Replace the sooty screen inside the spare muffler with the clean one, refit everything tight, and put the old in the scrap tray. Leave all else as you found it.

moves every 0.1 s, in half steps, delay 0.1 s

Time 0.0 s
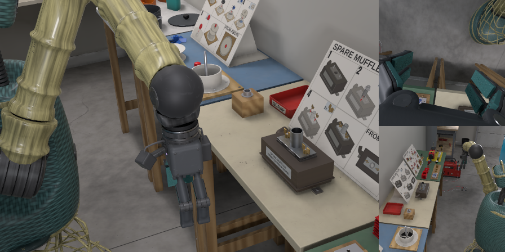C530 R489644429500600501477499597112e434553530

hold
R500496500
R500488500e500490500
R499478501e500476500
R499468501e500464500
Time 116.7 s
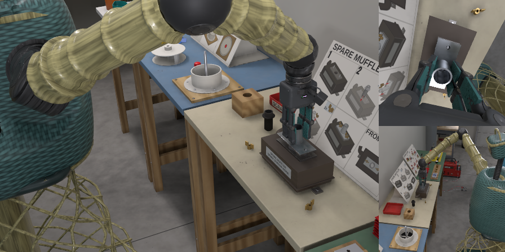C530 R559670528500600500407500462031e499552443

R501496501
R499498499
R497504500
R499506501
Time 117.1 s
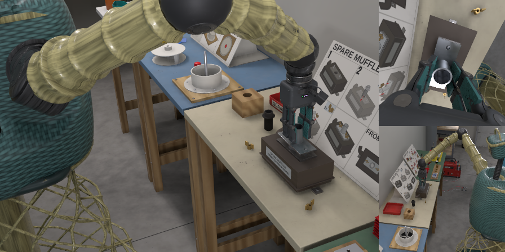C530 R559670528500600500407500462031e500552443

R499504501
hold
hold
hold
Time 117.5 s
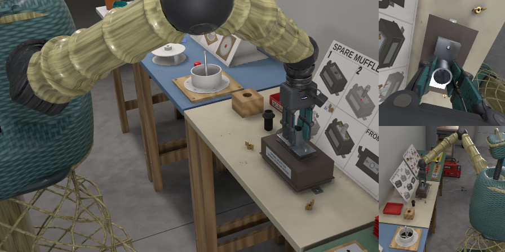C530 R559672528500600500407500462031e500552443

R500504500
R500508500
R499506501
R500504503500500500517
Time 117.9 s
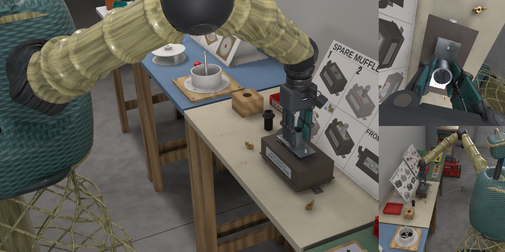C530 R559673528500600500407500462031e500553443

hold
hold
hold
hold
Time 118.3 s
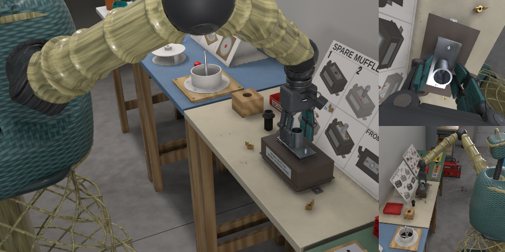C530 R559673528500600500407500462049e501553444

hold
R499474501
R497452497500504500500e481488485
R498444480500518500500e470486473
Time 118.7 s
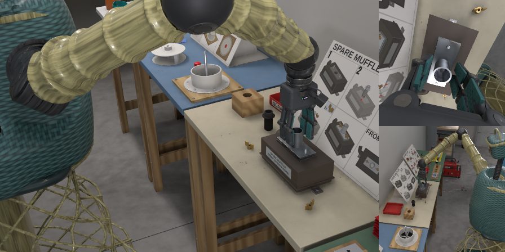C530 R560670528500600500407500463049e500552444

R500452457500536500492e462486464
R503470428500560500500e454488455
R503490404499580501500e449492449
R502500394499588501500e449496449
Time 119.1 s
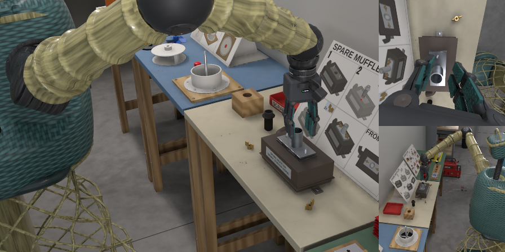C530 R560662517500600501400500496041e492549436

R503502395499588501500e450494453
R501510400499586501500e455494462
R501524408499580501500e465496473
R501548432497560500500e488504487
